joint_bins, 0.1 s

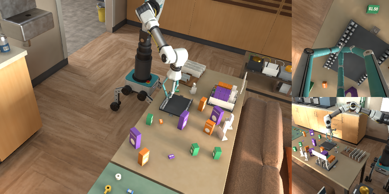R joints -29 121 -12 56 -38 70 142, 486 -711 848, -7 -1 -100, 100 2 -7, 2, tips 0 -9 199, 5 5 200, -5 5 200. Torso joints 237. Base. Camera 783 -1876 1781, -28 73 -63, 90 42 8

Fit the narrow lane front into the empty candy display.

128 128 128 128 128 128 128 6 128 127 128 129 129 128 127 129 128 128 128 128 128
